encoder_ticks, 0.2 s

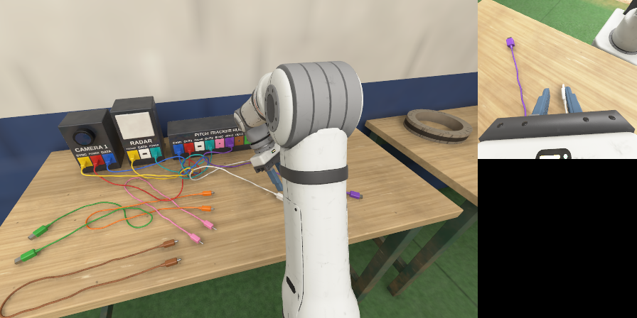R joints 1 22 103 -24 86 147, 468 -98 51, -47 -39 -79, -64 77 1, 30. Torso joints 335. Base. Head -12 38. Camera 9 133 530, 77 -16 -61, -20 -98 0
2064,2304,3215,1780,3022,3720,30,335,0,0,2048,1916,2477

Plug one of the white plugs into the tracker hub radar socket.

2079,2262,3266,1817,2941,3706,24,335,0,0,2048,1917,2478
